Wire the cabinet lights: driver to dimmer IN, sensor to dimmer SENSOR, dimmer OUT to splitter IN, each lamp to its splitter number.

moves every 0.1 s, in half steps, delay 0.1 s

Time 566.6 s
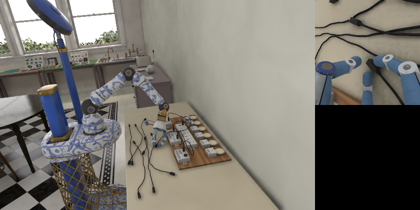C522 R482686531472576441533565569025t500480647i518510647m482510647e446579583

R500518500t500505500i495497500m505497500
R500516500t500505500i496499500m505499500
Rt500505500i496501501m504500501
Rt500503499i497503500m503503500
R498510496t500508496i491500497m509500497
Rt500512494i486497494m514496493
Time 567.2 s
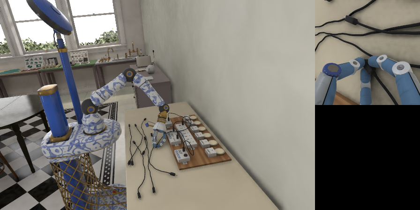C522 R482689531472576441533565569010t500486648i513502646m488502646e448581584

Rt500513494i485497493m515496493
hold
hold
R500506498
R500496498
R500482498
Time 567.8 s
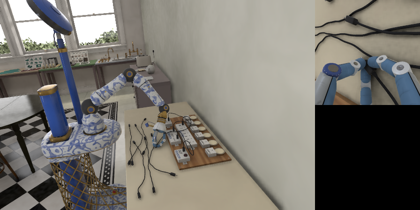C522 R482689531472576441533565568008t500488646i512502645m489503646e448581584

R500468498
R500460500
R498464500
R498470500
R500482500
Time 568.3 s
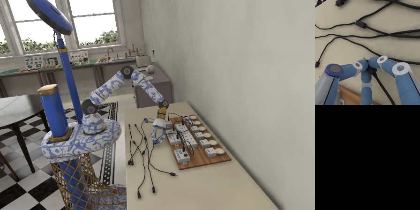C522 R482681531472576441533565569006t500492645i512504646m489504646e444576583

hold
hold
hold
R508466503506502496500
R518430505513504491500
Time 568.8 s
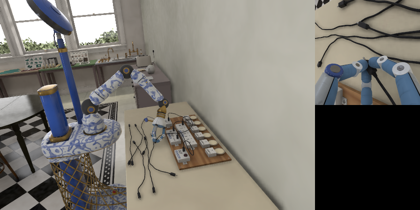C522 R482679531472576442533565569006t500492645i512504646m489504646e444575582

R526406506532510478500
R534398507549514466500e433410425
R541394509559516458500e426416418
R547402516561516457500
R558410522562516455500
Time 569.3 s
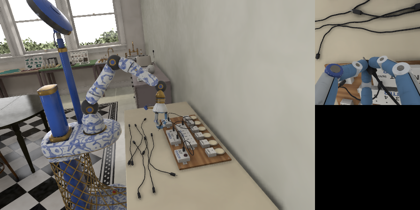C522 R492653535492597477553524581006t500492645i512504646m489504646e430556568

R566424527562516455500
R571456538562516455500
R571496545559516456500
R551554536551514462500
R531602520540510471500
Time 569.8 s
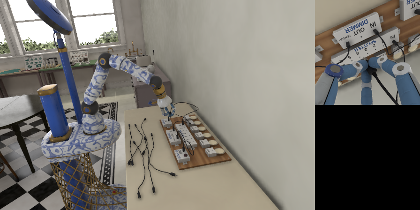C522 R510642546531591528561459568005t500492645i512504646m489504646e421549552

R514618507521506484500
R504614502509504493500e549542466
R500594502
R500570502
R500540500
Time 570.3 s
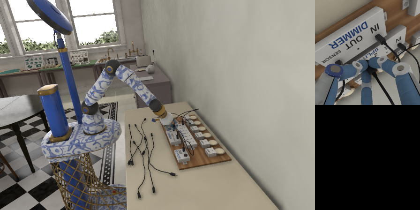C522 R513669548541583538559444558005t500492645i512504646m489504646e432559541

hold
hold
hold
hold
hold
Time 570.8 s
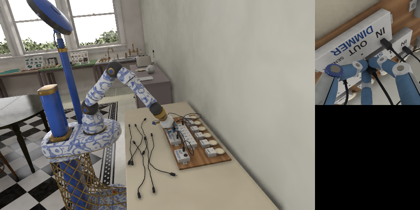C522 R513672548541583538559444558005t500492645i512504646m489504646e434561540

hold
hold
hold
hold
hold
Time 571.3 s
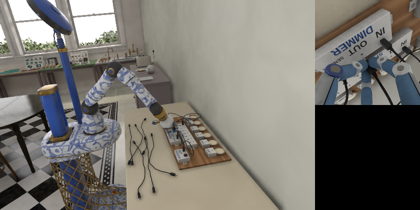C522 R513672548541583538559444558005t500492645i512504646m489504646e434561540

hold
R502510502
R506518502498500500500
R508516503
R506512502
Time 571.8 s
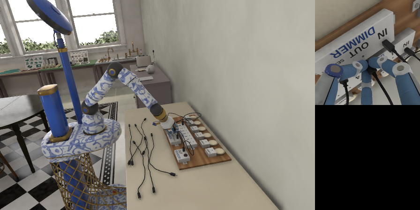C522 R514674548541583537559445559005t500492645i512504646m489504646e436562539

R502512500
R502514500
R502510500
hold
hold
